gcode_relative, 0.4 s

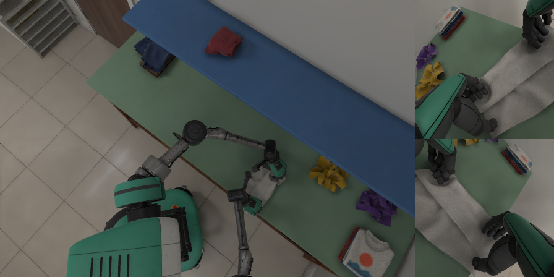R 507 91 20, -10 7 -99, 82 -57 -12, 51, tips 15 14 125, 21 80 125, 4 80 125, -12 80 122, -28 82 109. L 644 210 20, -7 10 -99, -54 83 12, 51, tips 15 -14 125, 21 -80 125, 4 -79 125, -13 -80 122, -27 -82 109. Base. Camera 312 106 1219, 5 27 -96, 98 -19 0

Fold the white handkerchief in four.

T1 G91 G1 X-2.4 Y2.5 Z-0.3 A0.0 B0.0 C0.0 S50.8
T1 M100 (index) 1.0 -0.9 0.0
T2 G91 G1 X-2.9 Y3.5 Z0.1 A0.0 B0.0 C0.0 S50.6
T2 M100 (index) -1.0 0.1 0.0
